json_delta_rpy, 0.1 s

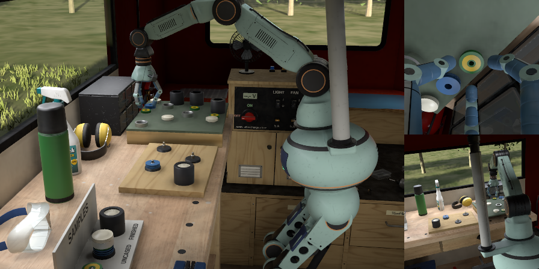R 597 -112 99, -1 -1 -100, 99 14 -1, 49, tips 0 -32 147, 28 16 147, -28 16 147. Base. Camera 184 1693 609, 10 -94 -33, -99 -11 0

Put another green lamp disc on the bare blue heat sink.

{"arm": {"position": {"x": 0.0, "y": -0.1, "z": -4.1}, "grip": 0.35}}
